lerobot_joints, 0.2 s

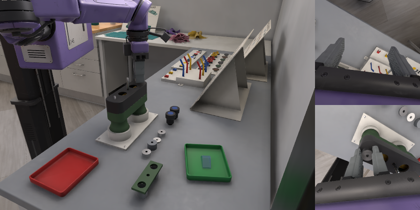R joints 119 60 68 123 -45 -102 -108, 417 -209 1008, 0 0 -100, 34 -94 0, 23. L joints 142 40 68 124 100 99 -137, 345 98 1114, 0 0 -100, 0 100 0, 94. Torso joints 753. Base. Camera 546 -909 1269, -8 89 -46, 99 10 2
{"right_j1.pos": 118.7, "right_j2.pos": 59.8, "right_j3.pos": 67.6, "right_j4.pos": 123.1, "right_j5.pos": -45.1, "right_j6.pos": -102.2, "right_j7.pos": -107.9, "right_grip.pos": 25, "left_j1.pos": 141.8, "left_j2.pos": 40.1, "left_j3.pos": 68.1, "left_j4.pos": 124.0, "left_j5.pos": 99.5, "left_j6.pos": 98.6, "left_j7.pos": -136.9, "left_grip.pos": 100, "t1.pos": 752.9, "forward.pos": 0.0, "left.pos": 0.0, "turn_left.pos": 0.0}

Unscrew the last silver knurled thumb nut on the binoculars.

{"right_j1.pos": 115.5, "right_j2.pos": 60.5, "right_j3.pos": 71.2, "right_j4.pos": 123.1, "right_j5.pos": -45.1, "right_j6.pos": -104.3, "right_j7.pos": -133.2, "right_grip.pos": 20, "left_j1.pos": 141.8, "left_j2.pos": 40.1, "left_j3.pos": 68.1, "left_j4.pos": 124.1, "left_j5.pos": 99.5, "left_j6.pos": 98.6, "left_j7.pos": -136.8, "left_grip.pos": 100, "t1.pos": 753.1, "forward.pos": 0.0, "left.pos": 0.0, "turn_left.pos": 0.0}
